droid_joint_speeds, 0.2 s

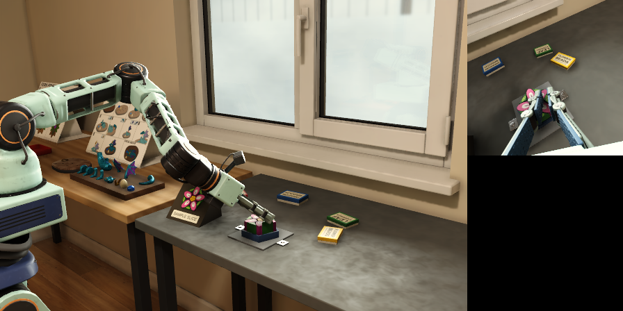R joints -6 80 -68 122 144 78 68, 485 -373 871, 71 -27 -65, -34 -94 1, 12. Torso joints 368. Base. Camera -398 -1093 1343, 71 66 -27, 67 -74 -4

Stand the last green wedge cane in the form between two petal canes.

[0.04, 0.00, 0.01, -0.01, -0.02, 0.05, -0.01, 0.84, 0.000, 0.000, 0.000, 0.00]
